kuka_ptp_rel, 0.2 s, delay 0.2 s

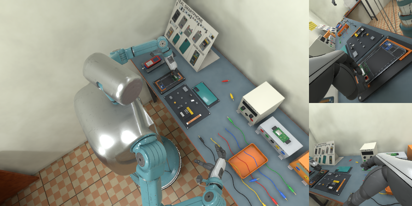R joints -29 29 56 132 105 -82 15, 268 -325 226, 0 82 -57, 100 0 0, 96, tips 15 -12 123, 21 106 124, 4 106 125. L joints 36 43 -33 84 86 -80 -74, 453 261 32, 1 0 -100, 0 100 0, 0, tips 18 -36 107, 18 -57 108, 6 -43 74. Torso joints 330. Base. Camera 98 -472 1224, 10 46 -88, 84 -52 -17

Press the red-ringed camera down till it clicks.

L: PTP_REL {A1 0.08, A2 -0.69, A3 -0.30, A4 -1.35, A5 -0.15, A6 0.05, A7 -0.68}
L: GRIP(0.2)
L: SET_thumb({thumb_x -0.1, thumb_y -1.2, thumb_z 0.1})
L: SET_index({index_x -0.7, index_y -0.5, index_z 0.2})
L: SET_middle({middle_x 0.0, middle_y -0.9, middle_z 1.7})
